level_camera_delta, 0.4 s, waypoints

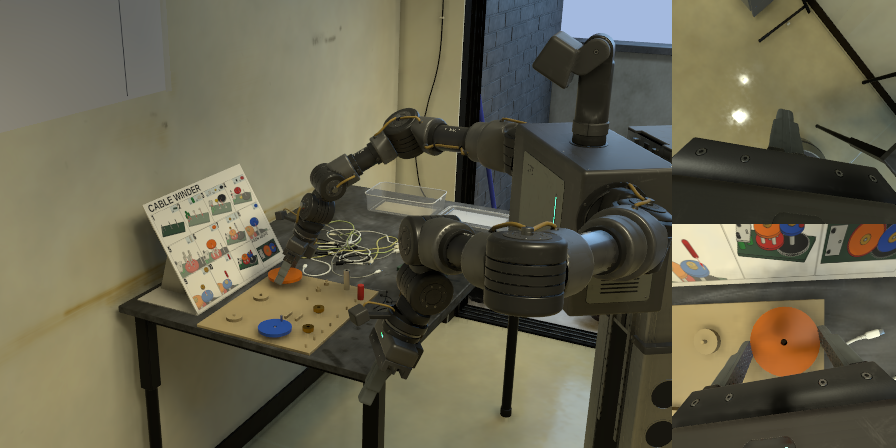R -132 891 2069, -41 91 11, 28 1 96, 89. L 52 723 1178, -42 91 -5, -12 0 99, 0. Base. Camera 925, 0 34 94, 100 0 0

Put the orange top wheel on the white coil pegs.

R547455515500513500490 L500500500 B500500500
